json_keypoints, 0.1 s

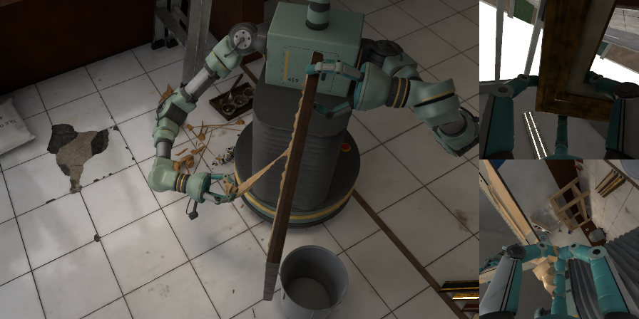R 497 -133 634, 0 100 1, -90 1 -44, 0, tips 0 -9 134, 5 3 134, -5 4 134. L 481 34 1126, 0 -100 1, 61 -1 -79, 76, tips 0 51 146, 34 -22 146, -43 -16 146. Camera 1131 64 1713, -57 -16 -81, -26 97 -1
{"right": {"points": [496.8, -252.7, 633.3, 506.2, -132.7, 638.9, 488.2, -132.6, 630.1], "thumb": [0.0, -9.3, 133.6], "index": [4.8, 2.9, 134.1], "middle": [-4.9, 3.8, 133.6]}, "left": {"points": [481.8, 153.9, 1124.8, 510.6, 33.4, 1088.3, 452.0, 34.5, 1163.8], "thumb": [0.0, 51.4, 145.9], "index": [34.0, -21.9, 146.1], "middle": [-42.6, -16.0, 146.4]}}

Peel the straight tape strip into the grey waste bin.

{"right": {"points": [505.7, -266.7, 622.9, 526.2, -146.9, 633.8, 486.5, -146.5, 614.2], "thumb": [0.0, 13.2, 114.5], "index": [-22.5, -12.4, 102.1], "middle": [19.4, -11.6, 104.5]}, "left": {"points": [481.4, 154.2, 1126.2, 505.9, 33.8, 1095.7, 455.3, 34.6, 1158.5], "thumb": [0.0, 10.7, 134.2], "index": [-6.0, 4.1, 123.2], "middle": [7.0, 3.7, 122.9]}}
